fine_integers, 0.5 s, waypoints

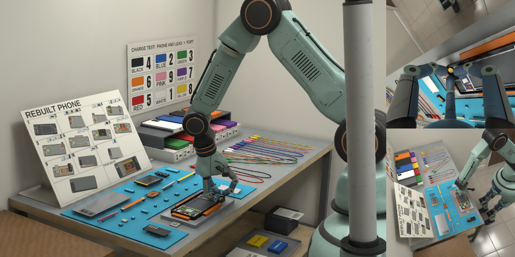R 386 -47 22, -17 -27 -95, 84 45 -28, 13, tips 0 -15 133, 12 7 132, -13 7 133. Base. Camera -320 1192 614, 53 -81 -26, -84 -55 1
38576,-4710,2218,-15540,-26698,5084,1296,0,-1468,13310,1243,709,13173,-1269,690,13275,0,0,0

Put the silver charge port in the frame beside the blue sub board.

42754,2595,4199,-17548,-25893,3866,1617,0,-1480,13314,1439,837,13317,-1369,790,13275,5,0,0
